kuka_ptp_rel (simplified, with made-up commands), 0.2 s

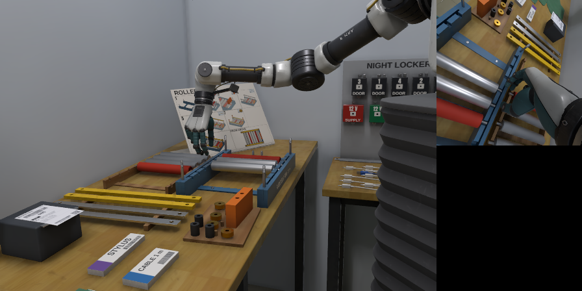R joints 21 55 63 69 -86 -66, 380 -606 102, -21 -20 -96, 69 67 -29, 37, tips 15 21 124, 24 73 126, 6 73 125, -10 40 66, -22 39 60. Torso joints 409. Base. Camera 753 524 380, -33 -92 -22, -94 35 -4

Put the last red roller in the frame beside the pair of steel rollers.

PTP_REL {A1 -0.95, A2 0.47, A3 1.35, A4 0.59, A5 0.26, A6 0.90}
GRIP(37.5)
SET_base({forward 34.4, left -42.2, turn_left 1.11})
